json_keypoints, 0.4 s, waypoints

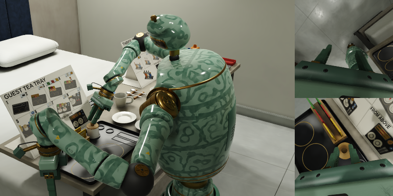R 486 -26 94, 34 45 -83, 80 -60 1, 28. L 329 532 197, 0 0 -100, 38 -93 0, 70. Base. Camera -199 1261 903, 28 -85 -44, -95 -31 0
{"right": {"points": [445.0, -79.9, 192.9, 466.8, -11.5, 93.7, 505.5, -40.5, 94.0]}, "left": {"points": [329.1, 532.2, 317.2, 346.1, 490.1, 197.4, 312.2, 573.3, 197.1]}, "base": [0.0, 0.0, 0.000]}

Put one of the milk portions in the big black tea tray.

{"right": {"points": [456.6, -136.5, 228.7, 468.4, -61.0, 129.1, 527.1, -105.5, 129.5]}, "left": {"points": [327.8, 531.1, 317.5, 345.6, 490.5, 197.3, 311.6, 573.7, 197.8]}, "base": [0.1, 0.7, 0.001]}
